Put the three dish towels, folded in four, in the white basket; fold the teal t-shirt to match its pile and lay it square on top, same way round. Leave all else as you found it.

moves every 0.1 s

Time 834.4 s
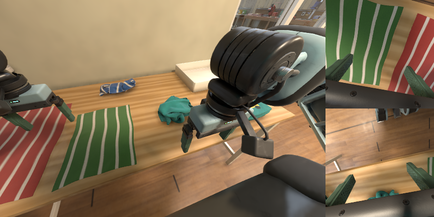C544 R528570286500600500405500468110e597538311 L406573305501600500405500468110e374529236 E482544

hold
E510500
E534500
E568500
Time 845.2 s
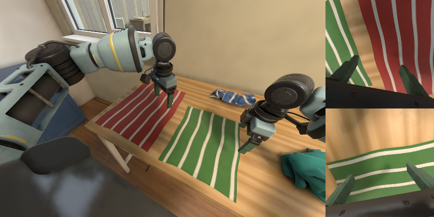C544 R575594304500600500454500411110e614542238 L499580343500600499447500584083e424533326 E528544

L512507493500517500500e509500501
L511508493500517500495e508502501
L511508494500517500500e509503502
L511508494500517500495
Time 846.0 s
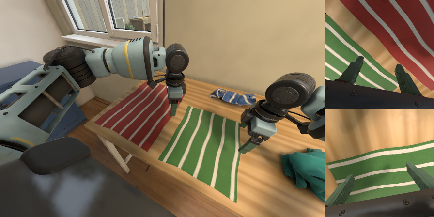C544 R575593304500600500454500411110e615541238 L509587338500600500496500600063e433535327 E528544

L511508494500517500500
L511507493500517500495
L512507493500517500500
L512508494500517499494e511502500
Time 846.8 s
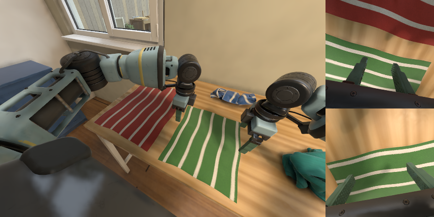C544 R575593303500600500454500411110e614541238 L518592333500600500542500591052e442538328 E528544

L503503498
L502501499500501500497
L500502500499500500497
hold
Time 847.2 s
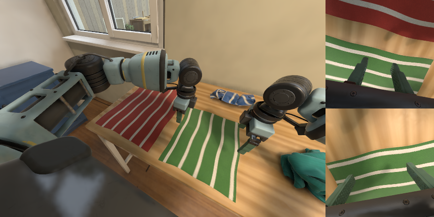C544 R575595304500600500454500411110e614542238 L520595333500600500546500589049e443540328 E528544

hold
hold
E498500
E481504
E453510
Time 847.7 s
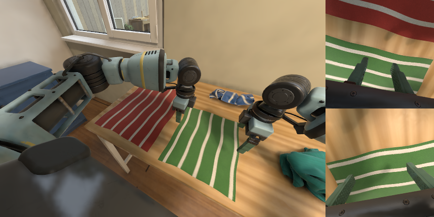C544 R574595305500600500456500410110e614542240 L518595333500600500544500590049e441540327 E527544

E423516
E407520
E411519
E437514
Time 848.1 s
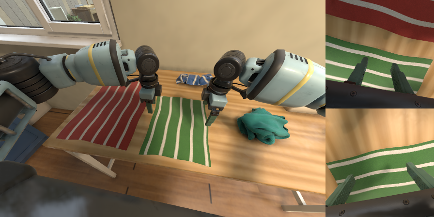C549 R543593327500600500489500401110e603540280 L481593334500600500510500599049e411539301 E507549

hold
hold
hold
hold
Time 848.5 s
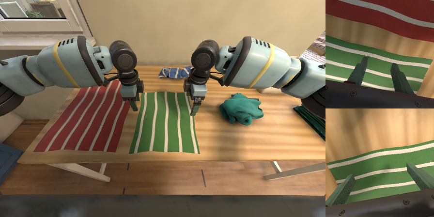C550 R531593332500600500501500400110e597540292 L468593331500600500499500600049e403538291 E500550

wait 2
R501503500500500500494 L500503499
R502506500500500500482 L501506499
R502510500 L502510499
R503512499500500500488 L502512499
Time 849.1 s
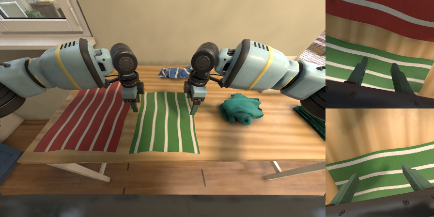C550 R531595332500600500501500400092e597541292 L469594331500600500499500600049e403539291 E500550

R504513499 L502514499
R504513499500500500488 L502514499
R503513499 L502513500
R503513499500500500488 L502513499500501500500
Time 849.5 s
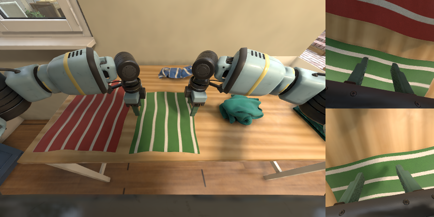C550 R533601331500600500501500400068e599544291 L470601331500600500499500600049e404542291 E500550

R503514499 L501513499
R504513500500500500495 L501512499
R503510500 L502510500
R502507500 L501508500
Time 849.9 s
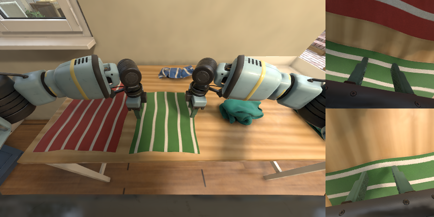C550 R534606331500600500501500400050e600547291 L470606330500600500499500600049e404545291 E500550

R501504500 L500504500
hold
hold
L500500500
R500500500 L500501500
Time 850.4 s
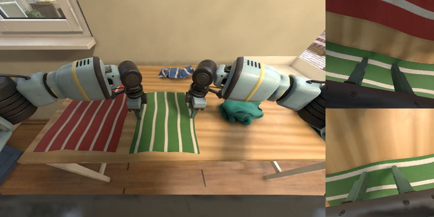C550 R535607331500600500501500400050e600548290 L470607330500600500499500600049e404546291 E500550

R500501500 L500502500
R500503500 L500502500
R500504500 L500503500
R500503500 L500504500
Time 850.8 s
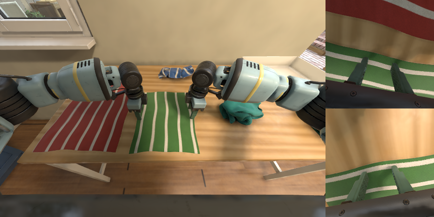C550 R535609331500600500501500400050e600548290 L470609330500600500499500600049e404546291 E500550

R500503500 L500504500
R500503500 L500503500
R500504500 L501503500
R500504500 L501503500
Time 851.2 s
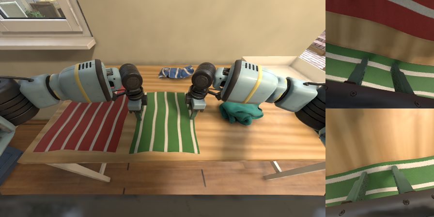C550 R535610331500600500501500400050e600549290 L470610330500600500500500600049e405547291 E500550

R500503500 L500504500
R500503500 L500504500
R500504500 L500503500
R500504500 L500503500e500497500
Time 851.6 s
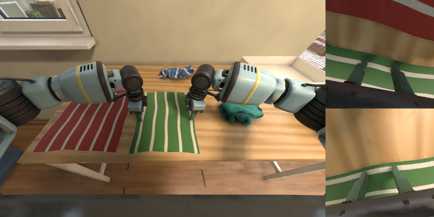C550 R535612331500600500501500400050e599550290 L470612330500600500499500600049e405548291 E500550

R500503500 L500503500
R500503500 L500503500
R500504499 L500504499
R500500500 L500500500
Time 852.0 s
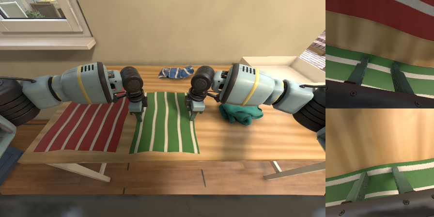C550 R535613331500600500501500400050e599550290 L470613330500600500499500600049e405548292 E500550

hold
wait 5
R500501500 L500501500
R500502500 L500503500
R500503500 L500504500
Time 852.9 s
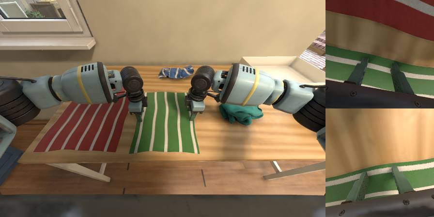C550 R535613331500600500501500400050e599551291 L470613330500600500499500600049e405548292 E500550

R500504500
hold
R500504500500500500495 L500504500500500500497
hold
R500504500500500500500
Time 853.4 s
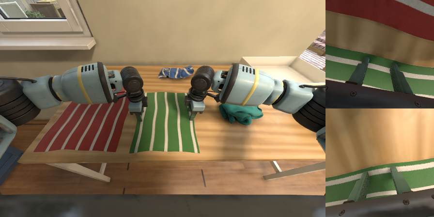C550 R535613331500600500501500400045e599551291 L470613331500600500499500600046e405548292 E500550

L500503500
hold
R500503500
R500503500500500500496 L500504500500500500496
hold
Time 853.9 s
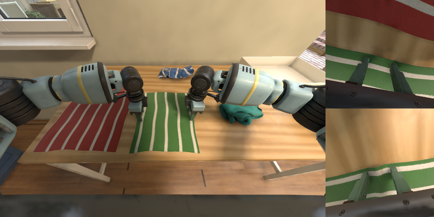C550 R535613331500600500501500400041e599551291 L470613330500600500499500600046e405548292 E500550

hold
R500504501 L500503500
hold
L500504500
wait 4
R500503500
hold
L500503500
hold
R500504501
L500504500
hold
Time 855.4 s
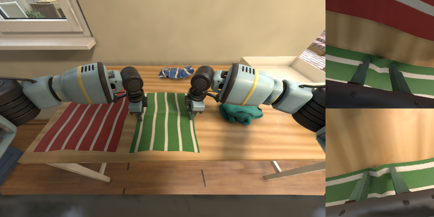C550 R535613331500600500501500400041e599551291 L471613330500600500499500600042e405548292 E500550

hold
hold
hold
R501503500
hold
L500503500
R500504500
hold
L500504500
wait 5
L500503500
hold
L500504500
R500503500
hold
hold
R500504500
L500503500
hold
L500504500
hold
hold
hold
hold
L500503500
hold
L500504500
R500503500
hold
R500504500500500500496 L500503500500500500495
hold
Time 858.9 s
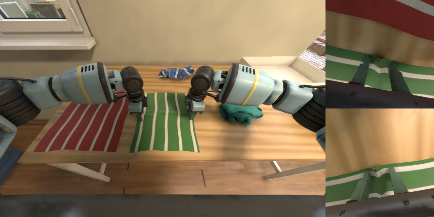C550 R535613331500600500501500400038e599551291 L471613330500600500500500600037e405548292 E500550

L500504500
hold
R501503501500500500496 L500504501500500500496
R501504501
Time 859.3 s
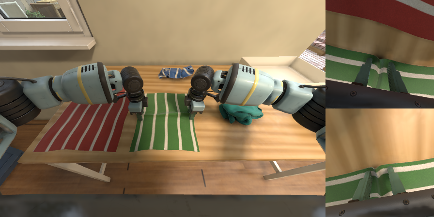C550 R535613331500600500501500400034e599551291 L471613330500600500500500600033e405548292 E500550

hold
hold
hold
hold
L500503501
hold
hold
L500504500
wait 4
L500503501
hold
L500504501
R500503501
hold
R500504501
hold
L500503501
hold
hold
L500504500
hold
hold
hold
L500503501
hold
R501503500 L500504501
hold
R500504501500500500496 L500504500500500500496
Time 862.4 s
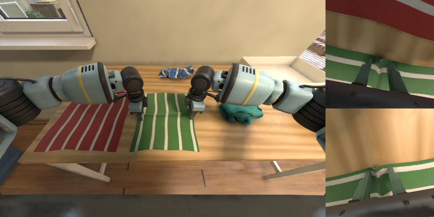C550 R535613331500600500501500400034e599551291 L471613330500600500500500600033e405548292 E500550

L499503501
hold
hold
L500504500
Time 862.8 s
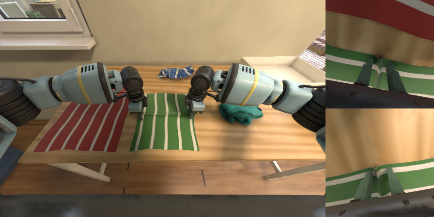C550 R535613331500600500501500400030e599551291 L471613330500600500499500600030e405548292 E500550

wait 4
L500503501
hold
hold
L500504500
R501503500
hold
R500504501
L500503500
hold
hold
L500504501
hold
hold
hold
L500503500
hold
hold
R501503500 L500504501
hold
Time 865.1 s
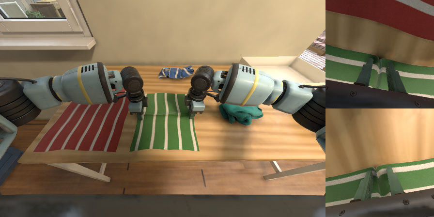C550 R535613331500600500501500400030e599551291 L471613330500600500500500600029e405548292 E500550

hold
R500504500 L500503500
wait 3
L500504501
hold
hold
R500504500500500500496 L500503500500500500496
hold
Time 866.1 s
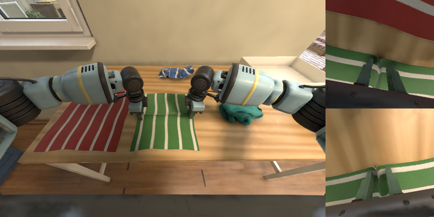C550 R535613331500600500501500400026e599551291 L471613330500600500500500600026e405548292 E500550

hold
hold
L500504501
hold
hold
L499503501
hold
hold
hold
L500504501
hold
hold
L500503501
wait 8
L499504501
hold
L500503501
hold
hold
hold
hold
hold
hold
hold
L500504501
hold
hold
L499503501
hold
hold
hold
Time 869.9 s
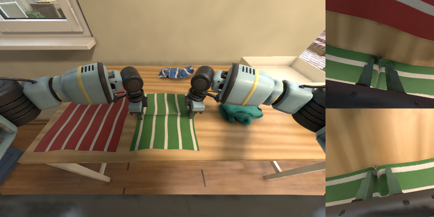C550 R535613331500600500501500400026e599551291 L471613330500600500500500600026e405548292 E500550

hold
L500504501
hold
hold
L500503501
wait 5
R501503501500500500495 L499504501500500500496
R501504501
L500503501
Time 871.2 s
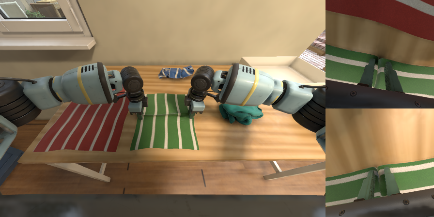C550 R535613331500600500502500400021e599551291 L471613330500600500500500600022e405548292 E500550

hold
hold
hold
L500504500
hold
hold
L500503501
hold
hold
R500503501
hold
L500504500
R501504500
hold
L500503501
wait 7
L500504500
hold
L500503501
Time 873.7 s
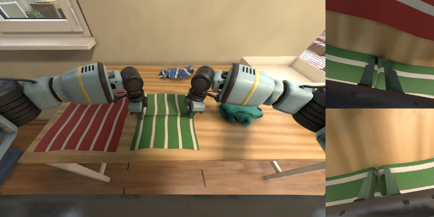C550 R535613331500600500501500400021e599551291 L471613330500600500500500600022e405548292 E500550

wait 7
L500504500
hold
L500503500
hold
hold
hold
hold
hold
L500504501
hold
hold
L500503500
hold
hold
hold
R500504501500500500496 L500503501500500500496
hold
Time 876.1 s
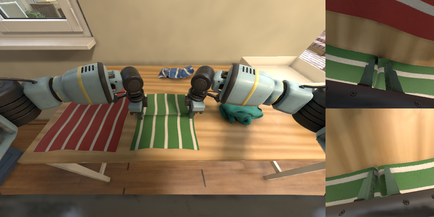C550 R535613331500600500501500400018e599551291 L471613330500600500500500600018e405549292 E500550

L500504500500500500497
hold
R501504500500500500496 L499503500500500500497
hold
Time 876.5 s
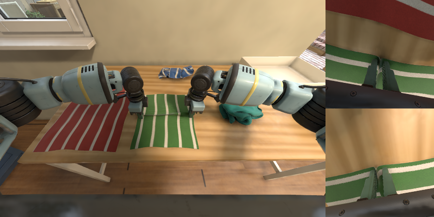C550 R535613331500600500502500400013e599551291 L471613330500600500500500600013e405549292 E500550

R501503500500501500493 L500504501500500500494
R501504500500501500493 L500503501500500500494
R500504500500500500495 L500503500500500500495
hold
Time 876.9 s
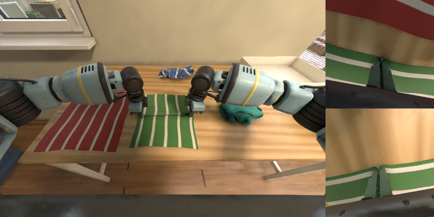C550 R535613331500600500501500400003e600551290 L471613330500600500500500600004e405549292 E500550

hold
hold
hold
L499504500
hold
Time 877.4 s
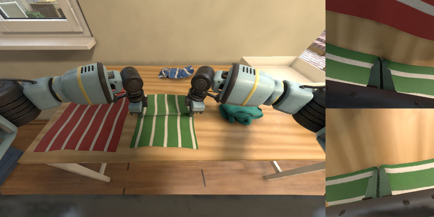C550 R535613331500600500501500400002e600551290 L471613330500600501500499600002e405549292 E500550

L500503500
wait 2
R500498500 L499498500
R500491500 L499491500
R500484501 L500484501
R501481500 L500481500
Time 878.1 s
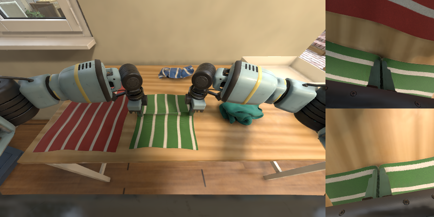C550 R535609331500600500501500400002e600549290 L470609330500600500500500600002e404547291 E500550

R501480500 L500480500
R500479500 L500479500
R499478500 L500478500
R500478500 L499478500
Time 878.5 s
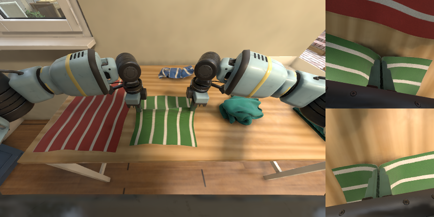C550 R535601331500600500501500400002e600545290 L471601330500600500500500600002e404543291 E500550

R500477500 L499478501500499500500
R500478500499500500500e499486501 L500479500e502485500
R500479500 L500479500e501486500
R500478500 L500478500e501490500
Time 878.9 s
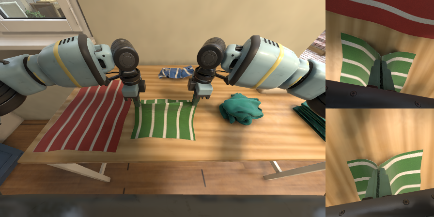C550 R535590331500600499501499400002e600540291 L470590330500600500499500600002e404537291 E500550

R500478500 L499478500e502489500
R500478501 L500478501500500501500
R500478500 L500478501
R500480499 L500480502
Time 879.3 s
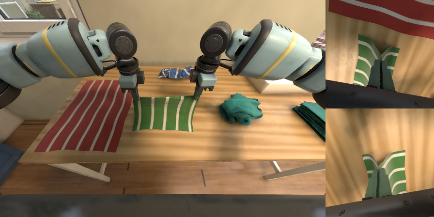C550 R535581331500600499501499400002e599536291 L470581331499600500499500600002e405533291 E500550

R501480499500501500500 L501480504500501500500
R501481499500503500500 L502481506500503500500
R502483498500506500500 L503483510500506500500
R502484497500508500500 L504485513500508500500
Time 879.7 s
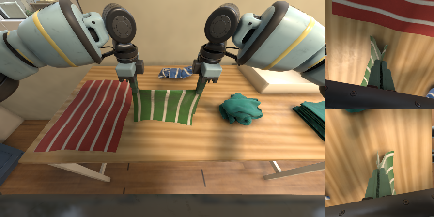C550 R535573331500600499496499400002e599532291 L471572333500600500504500600002e408530292 E500550

R503486497500509500500 L505487515500509500500
R504489497500510500500 L507489517500509500500
R503492498500510500500 L508493518500509500500
R503495499500509500500 L509496518500509500500
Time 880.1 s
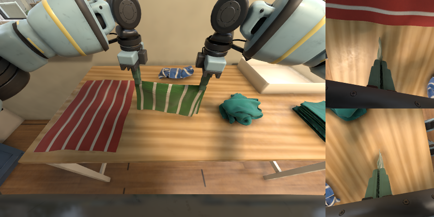C550 R537568329500600500482500402002e600530290 L474568341500600499517501599002e415528294 E500550

R503498499500509500500 L511498518501510500500
R504499499500510500500 L512499519501510500500
R504500500500510500500 L512500519500509500500
R503500500500509500500 L512500518500509500500
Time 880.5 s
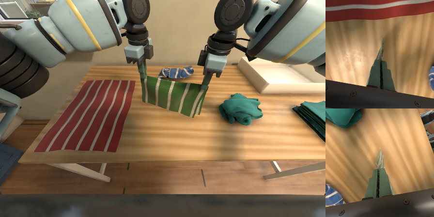C550 R538567329500600500468500405002e601529289 L478567349500600499531501595002e425527296 E500550

R503500500500509500500e502496498 L512500519501509500500
R503500500500509500500 L512500519501509500500
R504500500500509500500 L512500519500510501500
R504500500500509500500 L513499519500510501500
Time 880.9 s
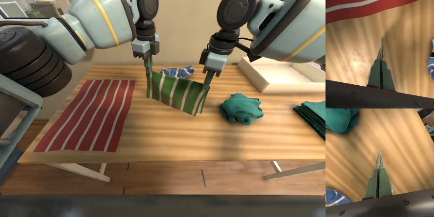C550 R539566329500600500457500410002e602528288 L483566356500600499542501591002e439527297 E500550

R503500500500509500500 L512500517501508500500
R502500500500507500500 L509500515501507500500
R502500500500507500500 L506500511500506500500
R503500500500508500500 L504500506
